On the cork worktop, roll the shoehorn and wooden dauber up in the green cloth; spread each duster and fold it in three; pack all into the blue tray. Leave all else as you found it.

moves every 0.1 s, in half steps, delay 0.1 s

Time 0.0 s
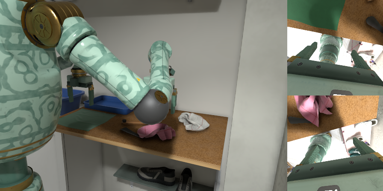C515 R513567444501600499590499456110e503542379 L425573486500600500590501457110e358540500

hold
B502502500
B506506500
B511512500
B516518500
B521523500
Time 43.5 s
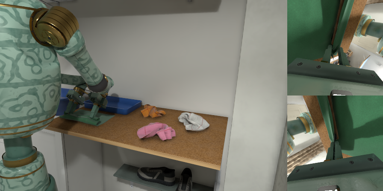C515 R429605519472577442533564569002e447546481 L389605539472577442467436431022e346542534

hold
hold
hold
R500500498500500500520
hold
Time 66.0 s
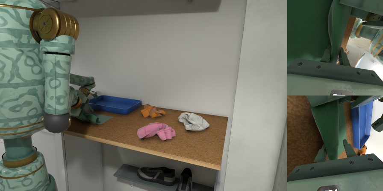C515 R424604528531571564531429564050e423569423 L396604536470571436469429436025e359537531

R500500498500500500497
R500498498500500500497
R500498500500500500497
R500500500500500500497
R500500500500500500497
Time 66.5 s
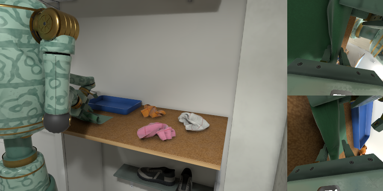C515 R424604528531571564531429564043e423569423 L396604536470571436469429436025e359537531

R500500500500500500497
R500498500500500500497
R500498500500500500497
R500500500500500500497
R500500498500500500497
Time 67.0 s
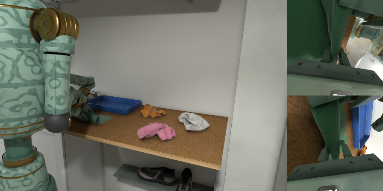C515 R424604528531571563531429564036e423569423 L396604536470571436469429436025e359537531

R500498498500500500497
R500498500500500500497
R500500500502500500497
R500500500502500500497
R500500498500500500497
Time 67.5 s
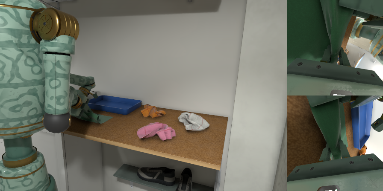C515 R424604528531571564531429564028e423569423 L396604536470571436469429436025e359537531

R500498500500500500497
R500498500500500500500
R500498500500500500497
L498500500500500500533
R500498500500502500497
R500500500500502500497
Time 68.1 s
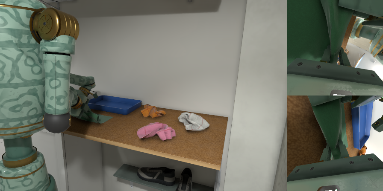C515 R424604528531571564530429564025e423569423 L396604536470571436469429436039e359537531

L500500498
R500498498500500502497
R500498498500500502497
hold
R500500500500500500497
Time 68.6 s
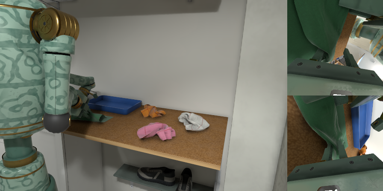C515 R424604528531571563531429564019e423569423 L396604535470571436469429436058e359537531

hold
R500500500500500500497
hold
R498500500500500500497 L502498502504500500500
L502496504512500495500
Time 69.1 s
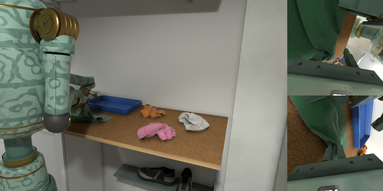C515 R424604528531571563531430564013e423569423 L396604535470571436469429436058e359537531

R500498498500500498497 L503494506517500490500
L501492508521500488500
R500500500500500500497 L503492508525500488500
R500500500 L503494506527498488500
L502494504527498488500e454522498
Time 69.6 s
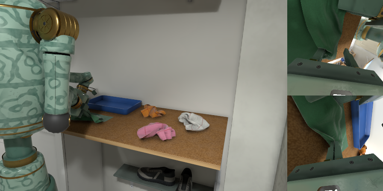C515 R424604528531571563531429564002e423569423 L397603537476583450464444425058e347542534

L502494502529500485500
L502494500531500483500
R500500500500500500507 L500494500533500483500
L500494500533500485500
L500494500533500485500
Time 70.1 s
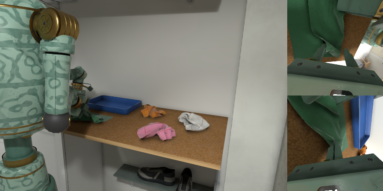C515 R424604528531571563531429564002e423569423 L397601538489596476458473413058e334547533

L500496500535500483500
L500500500535500483500
L500500500533500485500
L500502500533500485500
L500504498533500483500
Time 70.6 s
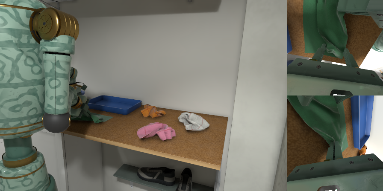C515 R424604528531571563531429564002e423569423 L397600538503600507457508410058e324552530

L498504498535500483500
L500504500535500483500
L500504502535500485500
L500504504531500485500
L503504506529500485500
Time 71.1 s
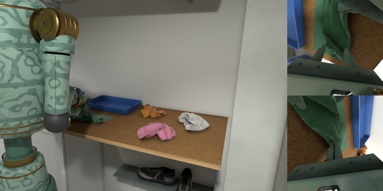C515 R424604528531571563531429564002e423569423 L397602538518591538461542418058e316556525

L503506506529500487500
L503506508527500488500
L503508508525498488500
L503508508521500490500
L502504504513500493500
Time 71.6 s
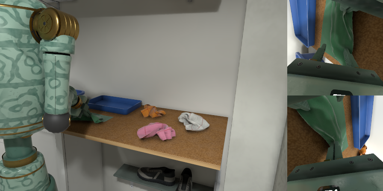C515 R424604528531571563531429564002e423569423 L398603540528576559468565432058e312557522

hold
L500500500502500500500
hold
hold
R500498498500500500528
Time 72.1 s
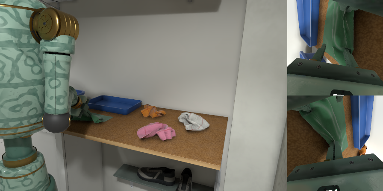C515 R424604528531571563531429564002e423569423 L398604540530571564469571436058e312558521

hold
R500500500
hold
hold
hold
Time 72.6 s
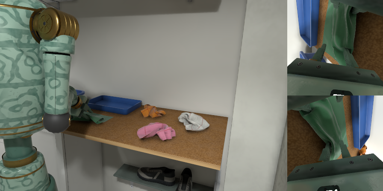C515 R424604528531571563531429564030e423569423 L398604540530571564469571436058e312558521

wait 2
R497492494 L497490494498500500522
R493484487496500502500 L495480488496500502500
R490478483494500505500e502500496 L491472485494500503500
R492476483492500503500 L490472483492500503500
R495478486492498503500 L493476485492500505500
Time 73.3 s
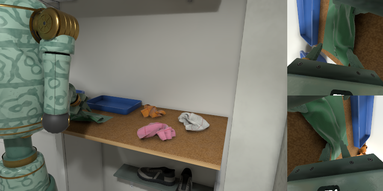C515 R423601525530573561532432566030e422569422 L397600538530573561468568434080e311558521

R495484490490500505500 L495482490492500505500
R497490494488500505500 L498490496488500505500
R500494498485500507500 L498496498485500507500
R504496500481500510500 L498498502481500510500
R506496501477500512500e516502545 L498500504477500512500
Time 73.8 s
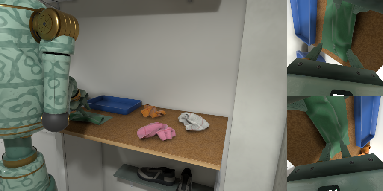C515 R422598523525581552535442573030e421569425 L396596536525581552465558427080e311559520

R506498501473500512500 L499500506473500512500
R508500501471500513500 L499500506471500515500
R508498501469500515500e523494558 L497500508469500515500
R510498501469500517500e533492561 L497500506469500515500
R510498501469500515500 L497500506469500515500
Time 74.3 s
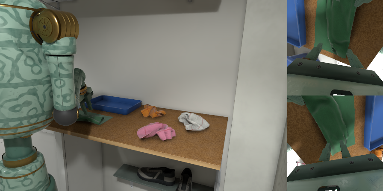C515 R424597524515594529541467585030e425569439 L395596538514595529459532415080e316558522

R510498499469500515500 L499500506471500515500
R508496499473500514500 L499498506475500512500
R506498501477500512500e546482546 L497498506477500510500
R506498501481498508500 L498498504481500508500
R506498499487500507500 L498498502487500507500
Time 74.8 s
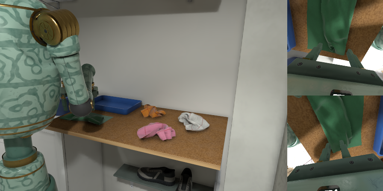C515 R427597524503600505543494590030e436565453 L395596540503600505457505410080e322555526

R502498498492500505500 L498498502492500505500
hold
hold
hold
R509504509500500500510 L496506504500500500497
R518510521 L493510509
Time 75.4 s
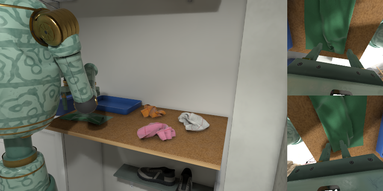C515 R427597524500600500543500590030e440563457 L394596540500600500457500410080e324553528

R524514528 L491514513
R529516530502500500500 L489516515502500500497
R531516529 L489518515
R528516528 L489520513500500500497
R522518522 L493520511
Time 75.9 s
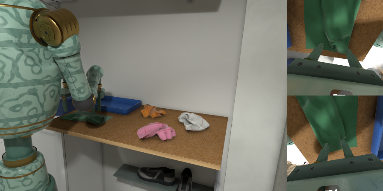C515 R434601531500600500543500590040e437562461 L392600544500600500457500410074e322554527

R513520515 L495518508500500500497
R507520507e496500504 L498518502
R502520504 L500520500502500500497
R502522500 L500522498
R500526498 L500522500500500500497
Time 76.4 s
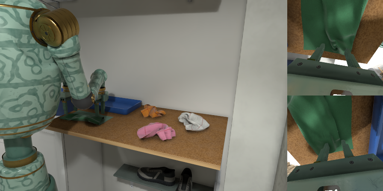C515 R437606535500600500543500590040e435561464 L391606545500600500457500410065e322555526

R502532500 L500520500
R502538500 L502516502500500500497
hold
R502538498 L503504506500500500497
hold
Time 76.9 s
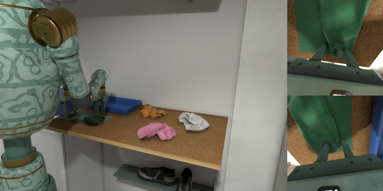C515 R437606535499600499543501590041e435560465 L391610544500600500456500410059e322556525

L500500504500500500497
hold
L502500504498500500497
hold
L502502504500500500497
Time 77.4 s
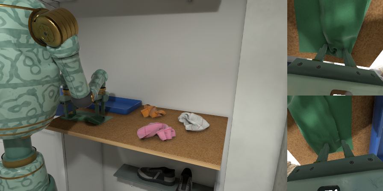C515 R437606535499600498543502590041e435560466 L391610545500600500457500410050e322556525

L500502504
L500502504500500500497
hold
R502538498504502496497 L502500504498500500497
hold
